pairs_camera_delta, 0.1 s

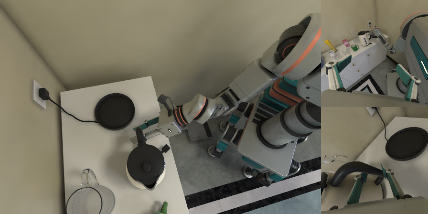R -91 103 723, -84 37 39, 9 -62 78, 47. L 655 148 399, -84 -5 54, 45 -62 64, 144. Camera 1621, 6 -41 -91

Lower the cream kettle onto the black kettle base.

R: position x=+4 y=-9 z=-22 rotation rx=-3.3 ry=+0.4 rz=-0.4 grip=-4 | L: position x=+1 y=+0 z=+0
